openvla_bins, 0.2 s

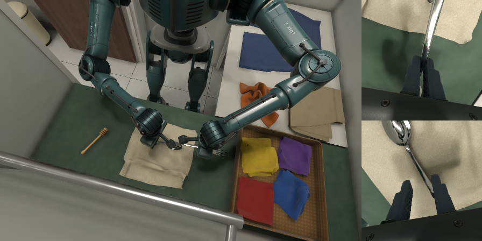R -101 76 694, -4 36 93, -45 83 -34, 29. L 85 110 669, -4 35 94, 22 -91 35, 7. Base. Camera 1530, 5 -36 -93

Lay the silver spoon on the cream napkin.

117 125 124 127 137 150 75 122 126 129 128 128 128 0 128 128 128
